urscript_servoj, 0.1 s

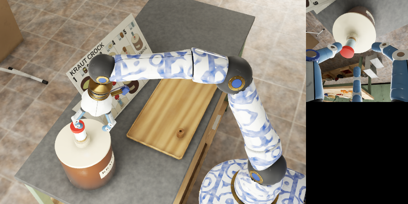R joints 23 27 53 75 -25 74 -89, 586 116 1202, 25 7 -97, -45 89 -6, 69, tips 0 -43 147, 37 21 147, -37 21 147. Torso joints 569. Base. Camera 154 560 2068, 27 -54 -80, -90 -43 -2
servoj([0.3977, 0.4697, 0.9266, 1.3026, -0.4314, 1.2896, -1.5513])
rq_move(132)
set_thumb([0.000, -0.043, 0.147])
set_index([0.037, 0.021, 0.147])
set_middle([-0.037, 0.021, 0.147])
set_torso([0.569])
set_base([0.000, 0.000, 0.0000])

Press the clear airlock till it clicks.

servoj([0.5740, 0.2927, 0.9923, 1.5118, -0.2961, 1.1885, -1.6085])
rq_move(122)
set_thumb([0.000, -0.046, 0.147])
set_index([0.040, 0.023, 0.147])
set_middle([-0.040, 0.023, 0.147])
